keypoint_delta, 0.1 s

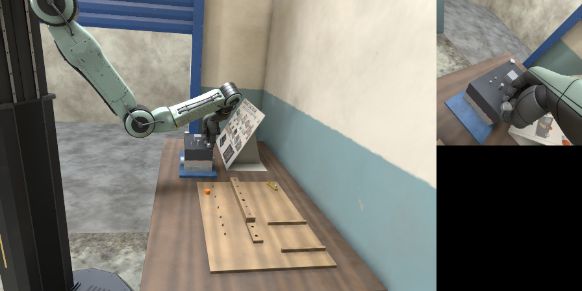R -10 401 1204, 0 100 0, -37 0 93, 18, tips 19 35 149, 31 72 150, 9 72 151, -13 49 80. Base. Camera 1343, 2 32 95, 100 -7 0

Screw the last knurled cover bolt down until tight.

R500500500492501514509501485t501511497i499497499m499495497r500500498 B500500500
